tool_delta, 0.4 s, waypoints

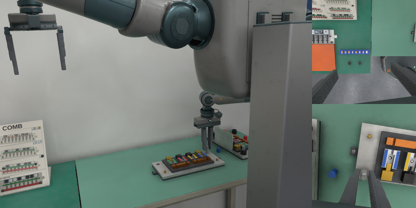R 237 553 1223, 0 100 0, -94 0 -35, 22. L -373 73 822, 0 100 0, 88 0 48, 128. Base. Camera 608, -1 25 97, 100 5 0

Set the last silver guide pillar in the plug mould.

R485486442500499474500 L500500500 B500500500
